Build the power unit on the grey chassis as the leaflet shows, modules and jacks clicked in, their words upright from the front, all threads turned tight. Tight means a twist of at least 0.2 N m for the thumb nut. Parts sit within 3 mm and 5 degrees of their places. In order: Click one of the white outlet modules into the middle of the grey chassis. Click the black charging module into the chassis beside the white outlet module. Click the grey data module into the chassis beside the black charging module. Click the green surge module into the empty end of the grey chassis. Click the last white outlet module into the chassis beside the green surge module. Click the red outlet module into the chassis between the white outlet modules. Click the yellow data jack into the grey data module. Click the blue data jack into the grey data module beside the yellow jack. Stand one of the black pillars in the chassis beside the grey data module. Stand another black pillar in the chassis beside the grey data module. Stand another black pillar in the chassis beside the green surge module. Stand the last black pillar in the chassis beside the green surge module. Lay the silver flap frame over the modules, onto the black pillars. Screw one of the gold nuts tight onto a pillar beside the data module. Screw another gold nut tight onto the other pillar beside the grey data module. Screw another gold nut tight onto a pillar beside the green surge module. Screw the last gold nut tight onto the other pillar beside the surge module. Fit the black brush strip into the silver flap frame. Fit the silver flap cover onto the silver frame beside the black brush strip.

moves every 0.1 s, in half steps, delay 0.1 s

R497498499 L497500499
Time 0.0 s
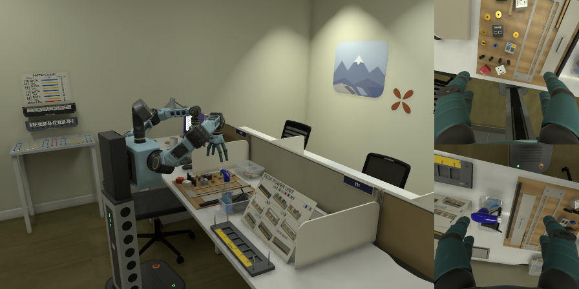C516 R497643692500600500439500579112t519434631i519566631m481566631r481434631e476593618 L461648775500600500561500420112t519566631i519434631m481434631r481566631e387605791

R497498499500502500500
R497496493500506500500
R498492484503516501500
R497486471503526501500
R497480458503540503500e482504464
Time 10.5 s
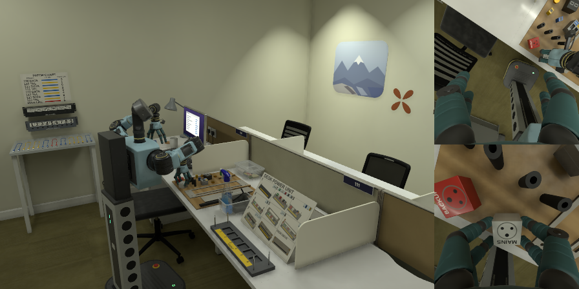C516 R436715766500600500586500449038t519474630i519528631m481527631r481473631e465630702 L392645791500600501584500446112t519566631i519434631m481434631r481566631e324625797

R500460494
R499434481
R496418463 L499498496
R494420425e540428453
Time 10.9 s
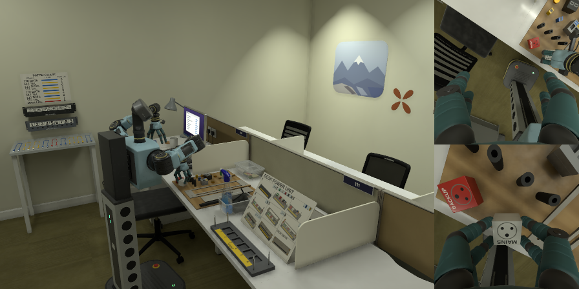C516 R436709765500600500586500449038t519474630i519528631m481527631r481473631e466627701 L392645791500600500584500446112t519566631i519434631m481434631r481566631e324625797

R492432391
R491456366
R490474358
R492488368
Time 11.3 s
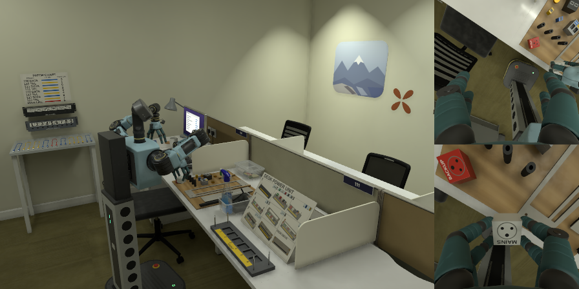C516 R435700750500600501586500449038t519474630i519528631m481527631r481473631e473616692 L391645791500600500584500446112t519566631i519434631m481434631r481566631e324625797

R492496385
R494498408
R494500429e513478467
R496500452e507484480
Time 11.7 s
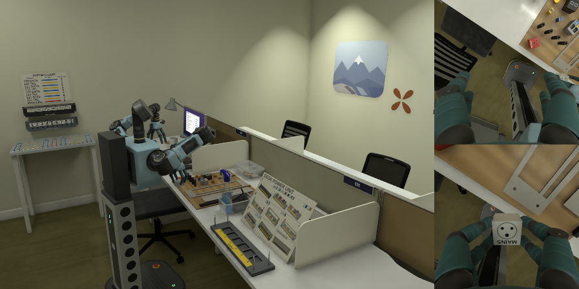C516 R434699733500600501586500449038t519474630i519528631m481527631r481473631e479610682 L391645791500600500584500446112t519566631i519434631m481434631r481566631e324625797

Re503490490
hold
hold
hold
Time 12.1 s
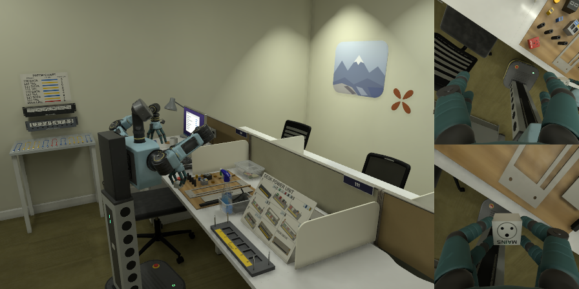C516 R434699729500600500586500449038t519474630i519528631m481527631r481473631e480607679 L391645791500600500584500446112t519566631i519434631m481434631r481566631e324625797

hold
R499498498 B504500503
B514501511
B528503522
B540504532
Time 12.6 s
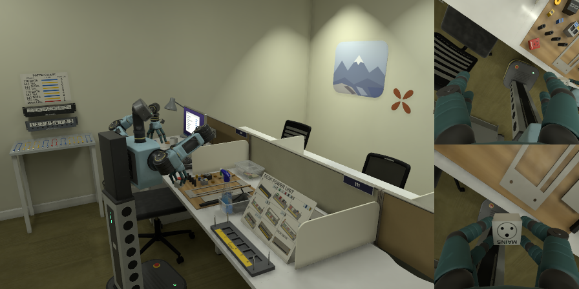C516 R435698731500600500587500451038t519474630i519528631m481527631r481473631e481608682 L391644793500600501585500448112t519566631i519434631m481434631r481566631e325625798

B547505537
B546505537
B540504532
B527502523
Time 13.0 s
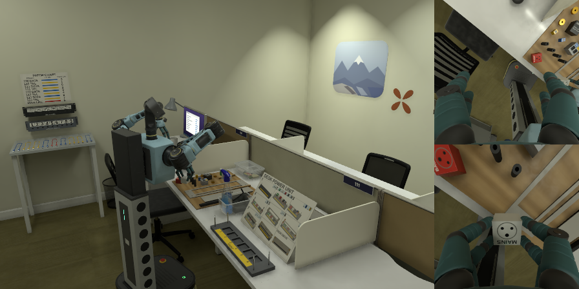C516 R444699751499600499592500460038t519474630i519528631m481527631r481473631e493608704 L394645808500600500590500456112t519566631i519434631m481434631r481566631e326625804

B513501511
hold
hold
hold
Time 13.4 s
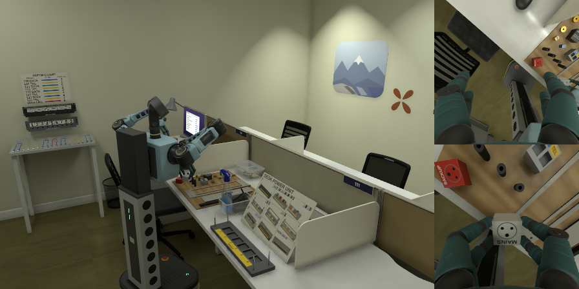C516 R444698755500600500593500463038t519474630i519528631m481527631r481473631e497607713 L393645811500600501591500459112t519566631i519434631m481434631r481566631e326625806

hold
hold
hold
hold
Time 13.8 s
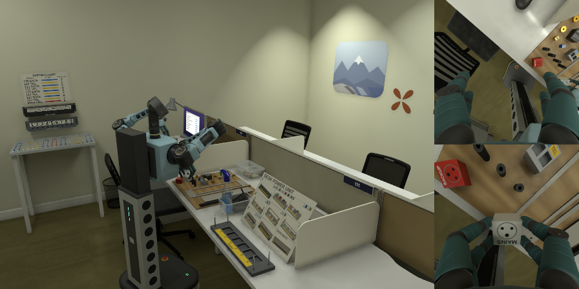C516 R445699756500600499593500462038t519474630i519528631m481527631r481473631e497608713 L394645811500600500591500459112t519566631i519434631m481434631r481566631e326625807

R499476496500496500500
R501452497500492500500
R502414499500484500500
R505386496500476500500
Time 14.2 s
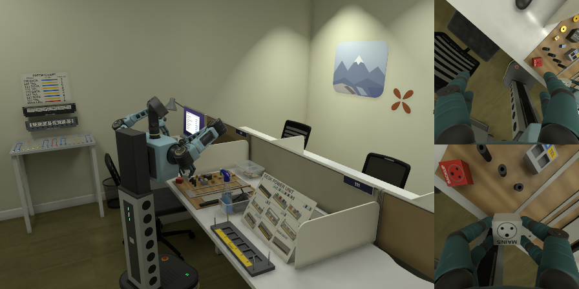C516 R445695756500600500594500465038t519474630i519528631m481527631r481473631e498607712 L394645811500600500591500459112t519566631i519434631m481434631r481566631e326625807

R522362489500468500500
R545352478500462500500e531464419
R584368463500458500500
R620396451500456500500
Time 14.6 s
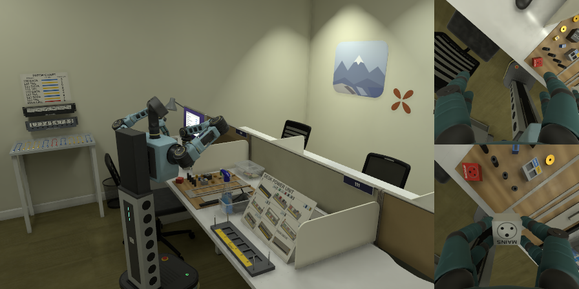C516 R449674754500600500598500480038t519474630i519528631m481527631r481473631e501602704 L393645811500600500591500459112t519566631i519434631m481434631r481566631e326625807

R648434440498456501500
R665466434497456499500
R673486431497456499500e554556363
R674496428499456496500e539556367
